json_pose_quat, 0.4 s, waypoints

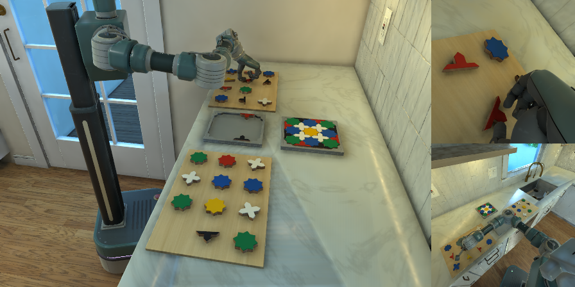R 595 41 18, 0 0 -100, 100 9 0, 12, tips 18 28 106, 17 66 108, 7 44 74, -10 41 66, -21 39 60. Base. Camera 246 -1253 610, 12 81 -57, 99 -16 -1
{"arm": {"position": [0.595, 0.041, 0.018], "rotation": [0.001, -0.675, -0.738, -0.001], "gripper": 0.012, "thumb": [0.018, 0.028, 0.106], "index": [0.017, 0.066, 0.108], "middle": [0.007, 0.044, 0.074], "ring": [-0.010, 0.041, 0.066], "little": [-0.021, 0.039, 0.060]}, "base": [0.000, 0.000, 0.000]}

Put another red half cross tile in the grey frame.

{"arm": {"position": [0.595, 0.041, 0.010], "gripper": 0.003, "thumb": [0.018, 0.033, 0.106], "index": [0.019, 0.059, 0.108], "ring": [-0.010, 0.041, 0.065]}, "base": [0.000, 0.000, -0.001]}
